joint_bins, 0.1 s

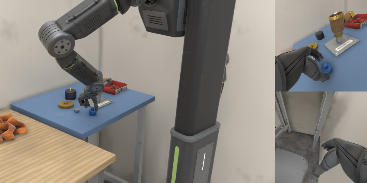R joints -19 10 -4 29 -32 29 59, 106 -242 635, -7 36 -93, 98 -15 -13, 81, tips 13 -10 103, 18 89 104, 3 90 105, -11 90 102, -24 88 86. L joints 30 56 -98 107 -24 -44 126, 334 189 860, 3 -31 -95, -99 -11 0, 49, tips 12 -8 105, 20 -70 105, 5 -70 106, -9 -34 56, -18 -32 50. Torso joints 932. Base. Camera -701 929 1402, 67 -66 -34, -69 -72 6

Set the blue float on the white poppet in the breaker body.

128 128 128 128 128 128 128 255 128 128 128 128 128 128 128 128 128 128 128 128 128 128 128 127 127 129 126 127 129 129 153 128 128 128 128 128 128 128 128 128 128 128 128 128 128 128 128 128 128 128
